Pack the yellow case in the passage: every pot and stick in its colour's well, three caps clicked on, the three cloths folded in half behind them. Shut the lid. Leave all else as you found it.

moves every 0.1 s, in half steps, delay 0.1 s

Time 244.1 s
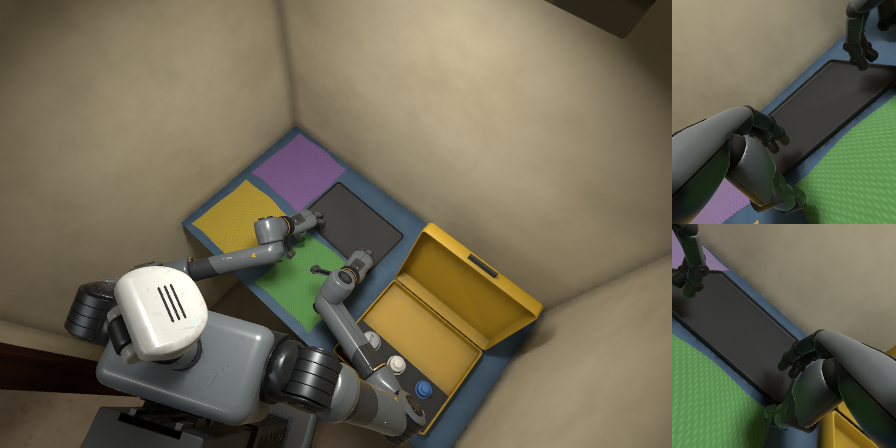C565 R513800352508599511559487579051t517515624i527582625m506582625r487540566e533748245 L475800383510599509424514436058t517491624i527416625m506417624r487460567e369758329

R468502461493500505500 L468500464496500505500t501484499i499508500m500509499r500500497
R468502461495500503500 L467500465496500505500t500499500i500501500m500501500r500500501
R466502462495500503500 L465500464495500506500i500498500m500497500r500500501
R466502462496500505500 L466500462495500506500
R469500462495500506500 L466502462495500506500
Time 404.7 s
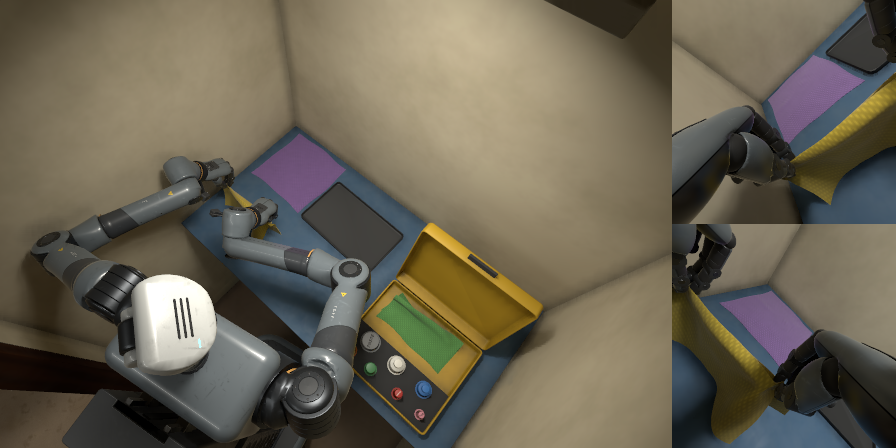C565 R442780388500600500549500587000t517543622i524558625m506555623r486543556e507721317 L406780421494600506431500427000t517459624i524445625m506448626r486457556e329723338

R523476510e517480502 L523476510498500499500
R525476511 L525476511
R523476510 L525476511498500499500
R525478511 L525478511498500499500
R526480510 L526480510498500499500
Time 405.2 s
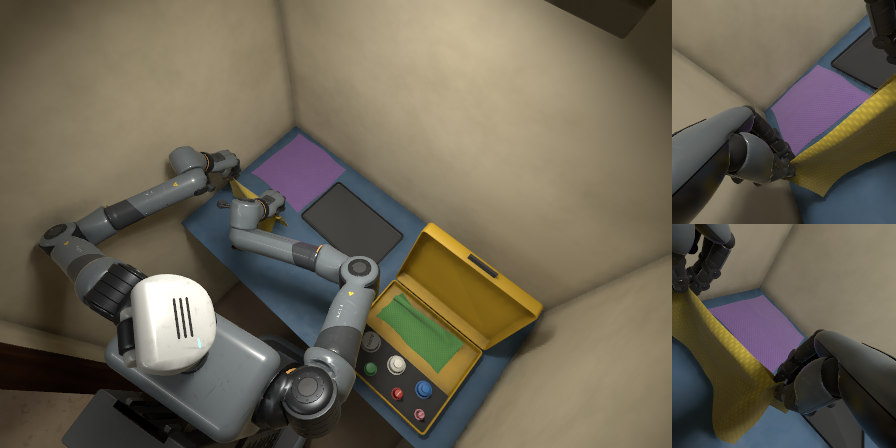C565 R448774390500600500549500587000t517543622i524558625m506555623r486543556e511717316 L413774424495600504431500427000t517459624i524445625m506448626r486457556e333723343

R529482509 L527482508498500499500
R529484509e518502492 L530484508500502497500
R532486509e518504492 L530486508498502496500
R533488508500502500500 L530488508497502497500
R533490508 L533488508498502499500
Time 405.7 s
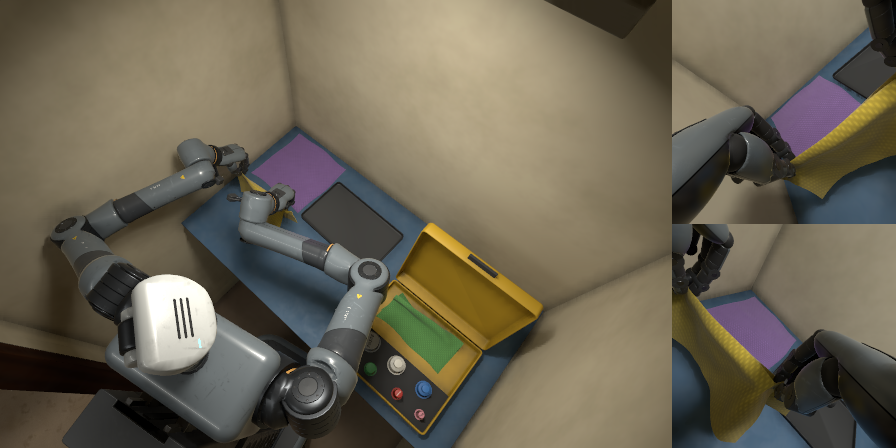C565 R457770393500600500550500587000t517543622i524558625m506555623r486543556e516716314 L421770426497600503430500428000t517459624i524445625m506448626r486457556e338725348

R533492508500502500500 L534492506498502499500
R534494506 L533494505498502499500
R534496506500502500500 L533496505498504499500
R533496505 L533496505
R530496505500502500500 L530496505498502496500
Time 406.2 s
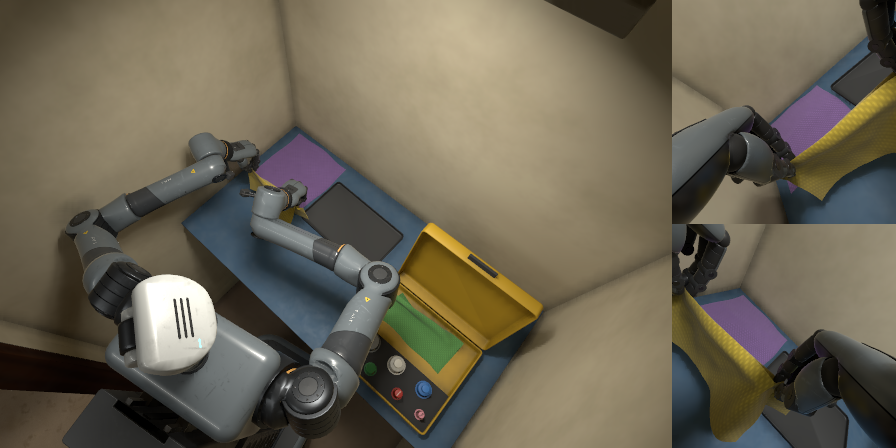C565 R465769395500600500551500586000t517543622i524558625m506555623r486543556e521716313 L429769428498600501429500430000t517459624i524445625m506448626r486457556e343726352

R526498504 L526496504
R521498503 L521498503498502499500
R514498502 L514496502
R509498502500502500500 L507498501
L504498501
